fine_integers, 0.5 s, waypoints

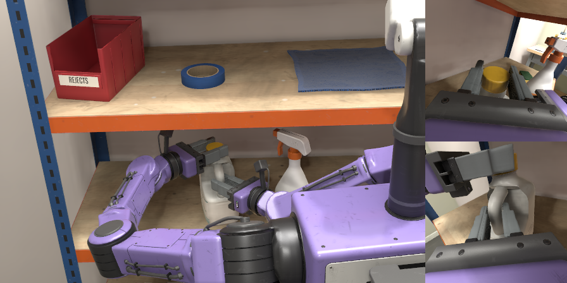R 614 246 974, 79 61 -5, 61 -79 -1, 25. L 664 247 1049, 50 -87 1, -87 -50 0, 46. Camera -707 340 1807, 88 -5 -47, -9 -99 -6
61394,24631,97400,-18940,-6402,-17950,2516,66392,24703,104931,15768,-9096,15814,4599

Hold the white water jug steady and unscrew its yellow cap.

61443,24768,97399,-18955,-6520,-17933,1919,66405,24673,104731,20336,-3592,20360,3613
